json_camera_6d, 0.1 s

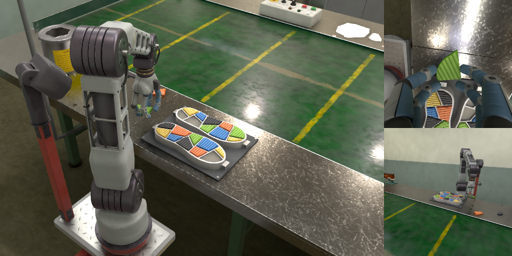R -157 -63 1376, -2 78 63, 47 -55 70, 42, tips 18 -28 147, 18 30 147, -18 23 146, -18 -23 145. Camera 879, 2 -78 -62
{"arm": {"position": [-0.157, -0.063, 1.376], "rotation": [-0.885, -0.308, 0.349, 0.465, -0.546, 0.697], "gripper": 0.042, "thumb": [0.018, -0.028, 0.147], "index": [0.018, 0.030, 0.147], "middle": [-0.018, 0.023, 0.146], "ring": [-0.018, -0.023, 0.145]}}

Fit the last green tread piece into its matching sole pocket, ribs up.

{"arm": {"position": [-0.107, -0.040, 1.342], "rotation": [-0.960, -0.188, 0.207, 0.279, -0.591, 0.757], "gripper": 0.027, "thumb": [0.018, -0.024, 0.146], "index": [0.018, 0.024, 0.146], "middle": [-0.018, 0.023, 0.146], "ring": [-0.018, -0.023, 0.145]}}
